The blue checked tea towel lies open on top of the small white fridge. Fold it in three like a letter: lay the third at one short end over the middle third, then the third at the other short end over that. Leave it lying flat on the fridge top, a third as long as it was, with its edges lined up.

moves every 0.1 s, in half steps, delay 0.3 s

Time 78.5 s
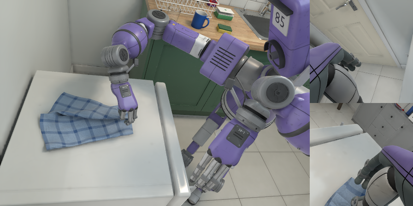C545 R510656377502600497551496414026t515526625i524568626m506568625r490540566e526606463 L561615316500600500560500580096t515512623i521394624m504394625r487393622e643584304

R412486535502520500500
R413492533502520500500
R413498533502520502500
R412502535502520502500
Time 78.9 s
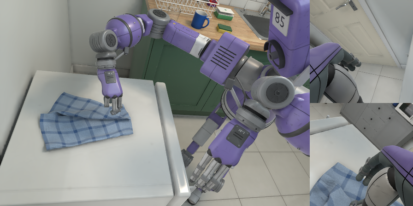C545 R492649383502600497538496407037t515521625i524573626m506573625r490540566e526605462 L561615316500600500560500580096t515512623i521394624m504394625r487393622e643584304

R412504535502520500500
R413508533502520500500
R417512531502518502500
R430516528502516502500
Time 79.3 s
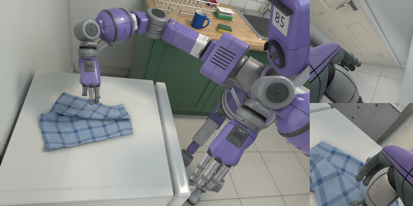C545 R476649390501600497525497403037t515521625i524573626m506573625r490540566e525603458 L561615316500600500560500580096t515512623i521394624m504394625r487393622e643584304

R443518522502514502500
R461520515502510502500
R476518508500508502500
R487512504
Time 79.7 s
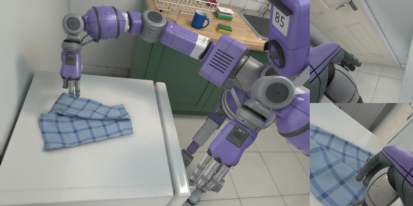C545 R460652396501600498513498401037t515521625i524573626m506573625r490540566e521602448 L561615316500600500560500580096t515512623i521394624m504394625r487393622e643584304

R496504501
hold
hold
R491506496502510500500
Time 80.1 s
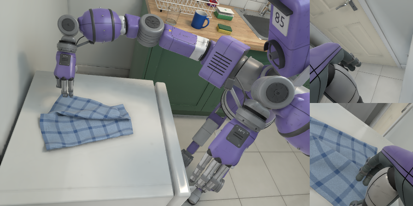C545 R455655397500600497509497400037t515521625i524573626m506573625r490540566e520604442 L561615316500600500560500580096t515512623i521394624m504394625r487393622e643584304

R481514492502520498500
R477518492500526498500
R477520494500526500500
R485524495500516500500
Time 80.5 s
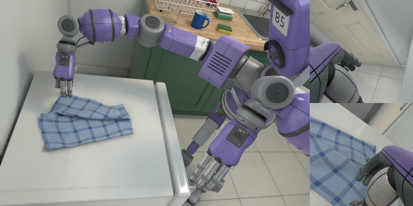C545 R454655397500600498504498400037t515521625i524573626m506573625r490540566e520604442 L561615316500600500560500580096t515512623i521394624m504394625r487393622e643584304

R494530497500506500500
R500530500
R500528502
R500522500
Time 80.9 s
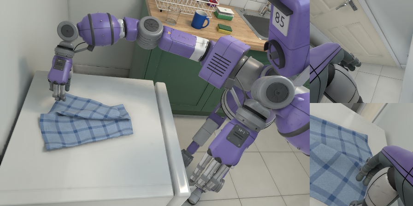C545 R451660396500600498490498401037t515521625i524573626m506573625r490540566e519605440 L561615316500600500560500580096t515512623i521394624m504394625r487393622e643584304

R500516498
hold
R500506502
Rt501499500
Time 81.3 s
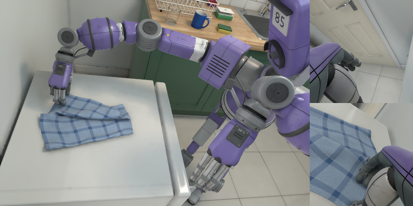C545 R451666396500600498490498401037t515521625i524573626m506573625r490540566e519608440 L561615316500600500560500580096t515512623i521394624m504394625r487393622e643584304

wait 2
R500506498t501503500i500498500m500498500
R499508496t501512498i499494499m500494498r500501498
R499508494t502520495i499490498m500490497r500500497
R499506494t502522494i499489498m500490497r500500497
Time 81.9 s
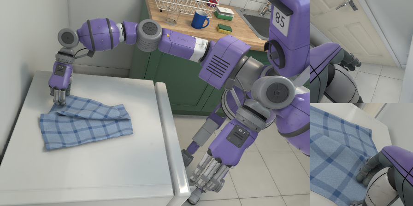C545 R451666396500600498489498401037t515521624i524573626m506573625r490540566e519608440 L561615316500600500560500580096t515512623i521394624m504394625r487393622e643584304

R499504494t501516495i500491498m500492498r500500497
R501504496i500493499m500494499r500500497
R501502496t500505499i500495499m500495499r500500497
R499502496t500504500i499496500m500496500r500500497
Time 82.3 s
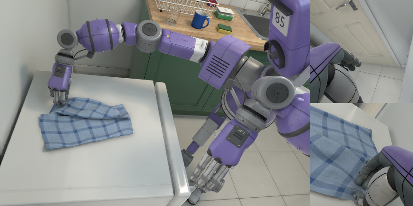C545 R450666395500600498490498401006t517541619i523562624m506562622r490540563e519608439 L561615316500600500560500580096t515512623i521394624m504394625r487393622e643584304

R499502494t500505499i499496499m500496499r500501497
R499502494t501506498i499495499m499495499r500501497
R499502494t501508498i500494499m499494499
R499502494r500501498
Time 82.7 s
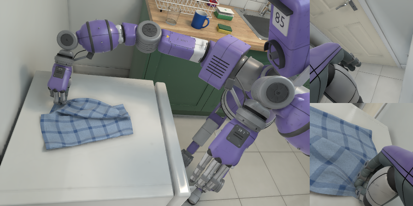C545 R450666393500600498490498401000t516546619i522557623m506557622r490541559e519609438 L561615316500600500560500580096t515512623i521394624m504394625r487393622e643584304

R499502494t501509497i500494498m500495498
R499504494t501510496i499492498m500495498r499501499
Rt501510496r499501499
Rm500496499
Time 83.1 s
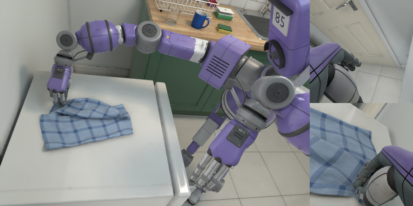C545 R450666392500600498489498401000t517546620i523556624m505554622r490542556e519609437 L561615316500600500560500580096t515512623i521394624m504394625r487393622e643584304

Ri499493497r500501500
R500500500t502510496m500496499
R502486498500498502500
R505468495499496504500i498492497
R508452489497494506500t501510496m500496498
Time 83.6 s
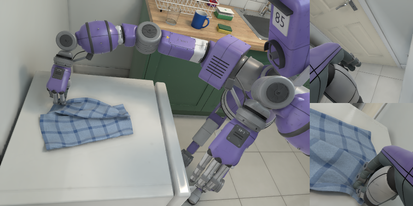C545 R450666392500600498489498401000t516548620i523554624m506551622r489543556e519609436 L561615316500600500560500580096t515512623i521394624m504394625r487393622e643584304

R508448487497494506500
R506466491t499491504i500501501m501503503r501497510
R503488496t499494504i500498501m500500503
Ri500497500m500499502r500498508
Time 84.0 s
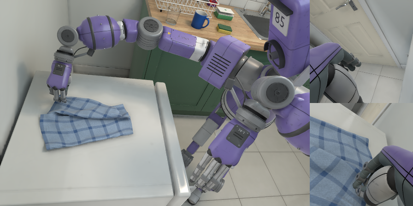C545 R451658390496600497493496400000t516549620i524555624m506551622r489543556e520604441 L561615316500600500560500580096t515512623i521394624m504394625r487393622e643584304

Rt499495502i500498500m500503501
R500500502500502500500t499489501i500507500m500510500
R498502502t499484500i500512500m500516500
R495504505500504498500t499482500i500515500m500517500
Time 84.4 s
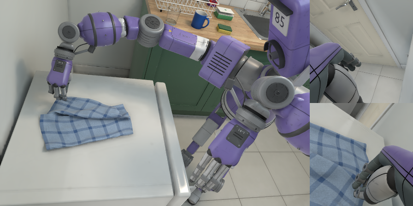C545 R452656389496600497494496400000t516543624i524554625m506552625r490540566e520603441 L561615316500600500560500580096t515512623i521394624m504394625r487393622e643584304

R495504507501506496500t500486500i499513500m500512500
R495502507500508498500t500492500
R495502505500508498500i500504500
R495504507500508498500
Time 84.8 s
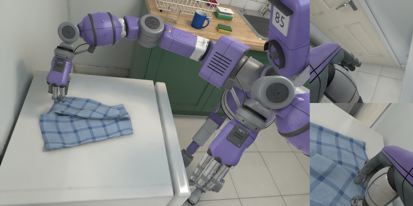C545 R451657391497600497491497400031t515524625i524569625m506571625r490540566e520604441 L561615316500600500560500580096t515512623i521394624m504394625r487393622e643584304

R493504507500506498500
R495502505500506498500
R495502503500504498500
R497502504
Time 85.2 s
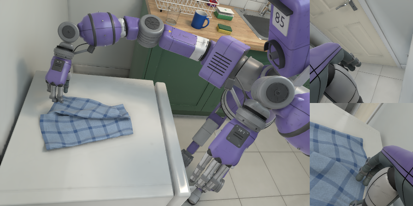C545 R450658392499600497485497401037t515521625i524573625m506573625r490540566e520604441 L561615316500600500560500580096t515512623i521394624m504394625r487393622e643584304

R500500502500502500500
R500500500
hold
hold
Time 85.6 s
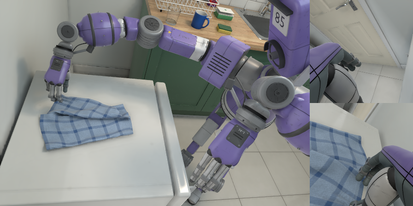C545 R449658392500600497483497401037t515521625i524573625m506573625r490540566e519604440 L561615316500600500560500580096t515512623i521394624m504394625r487393622e643584304

R500502500
R500506500502498498500
R500518500
R500528498
R500532500
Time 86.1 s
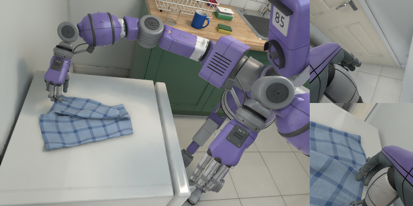C545 R449658392499600497482497402037t515521625i524573625m506573625r490540566e520604441 L561615316500600500560500580096t515512623i521394624m504394625r487393622e643584304

R500528502
R500520500
R500516500
R500510500
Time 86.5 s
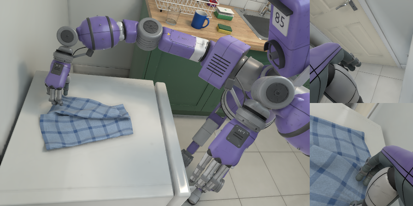C545 R449663392500600498483499401037t515521625i524573625m506573625r490540566e519606439 L561615316500600500560500580096t515512623i521394624m504394625r487393622e643584304

R500506500
hold
hold
R500506500t500503500i500497500m500498500
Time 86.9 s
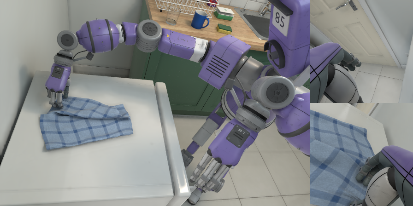C545 R449666392500600498483498401037t515521624i524573625m506573625r490540566e519608438 L561615316500600500560500580096t515512623i521394624m504394625r487393622e643584304

R498508498t501508498i499496499m500497499
R499508496t501517497i499492499m500493498r500500497
R499506494t502524494i499490498m500490497
R499506494i499491498m500491497r500500497
R499504494t501513496i499492498m500492498r500500497
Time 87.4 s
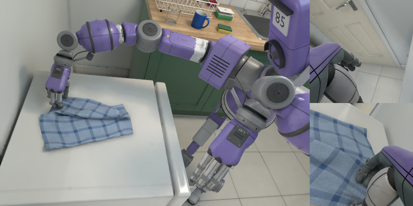C545 R449666392500600499483499401031t515524624i523570625m506570625r490540566e519608438 L561615316500600500560500580096t515512623i521394624m504394625r487393622e643584304

R499502494i500494499m500495499
R499502494t500504499m500496500r500500497
R499502496t500505499i500495500m500496500r500501497
R499502496t501506498i499495499m500495499
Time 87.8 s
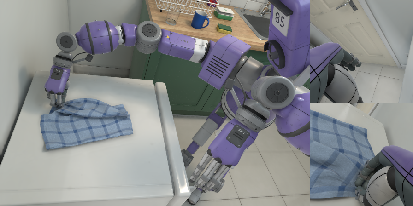C545 R449667391500600498483498401000t517546619i522559623m506559622r490540561e519608437 L561615316500600500560500580096t515512623i521394624m504394625r487393622e643584304

R499502496t501507498i499495499m499495499r500501498
R499502494t501508497i499494498m499495498r500501498
R499502494t501509497m500495499
R499504494i499494498r500501499
